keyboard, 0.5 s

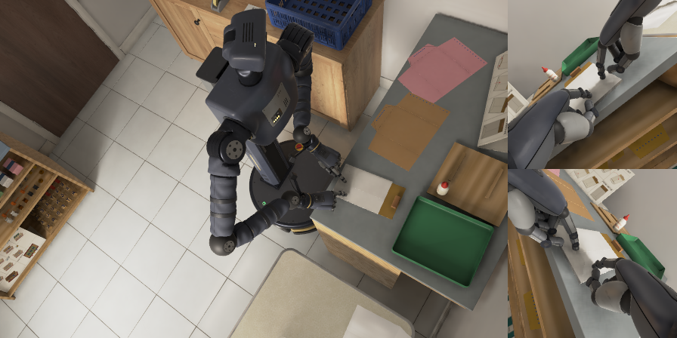R -108 1657 496, 19 98 2, 97 -19 12, 0, tips 33 78 94, 28 112 121, 6 40 64, -10 38 59, -22 38 55. L -86 1663 628, 20 96 -19, -74 28 62, 0, tips 33 -78 94, 29 -116 119, 5 -41 64, -10 -38 59, -22 -38 55. Base. Camera 2454, -23 90 37, 97 25 0

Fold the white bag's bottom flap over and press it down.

R> a19 w13 index 1 -3 0 L> a20 w14 index 0 6 1
